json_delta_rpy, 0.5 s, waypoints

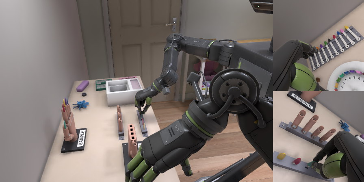R 454 -227 67, 12 0 -99, 98 -17 12, 0, tips 15 39 124, 17 52 126, 6 44 68, -10 40 61, -21 39 55. L 495 297 270, 0 0 -100, -100 0 0, 96, tips 15 12 123, 21 -106 124, 4 -106 125, -13 -107 122, -28 -104 102. Base. Camera 569 554 609, -10 -87 -47, -99 13 -3

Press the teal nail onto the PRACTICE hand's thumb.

{"right": {"position": {"x": 38.1, "y": 61.4, "z": 81.6}, "rotation": {"roll": -0.1, "pitch": 0.1, "yaw": 0.0}, "thumb": {"thumb_x": 1.2, "thumb_y": 12.5, "thumb_z": -4.1}, "index": {"index_x": 1.9, "index_y": -11.1, "index_z": -4.4}, "middle": {"middle_x": 0.0, "middle_y": 0.0, "middle_z": -4.3}, "ring": {"ring_x": 0.0, "ring_y": 1.0, "ring_z": -3.0}, "little": {"little_x": -0.2, "little_y": 1.4, "little_z": -3.2}}, "left": {"position": {"x": 0.3, "y": 0.2, "z": -0.2}, "rotation": {"roll": -0.1, "pitch": 0.0, "yaw": 0.0}}}
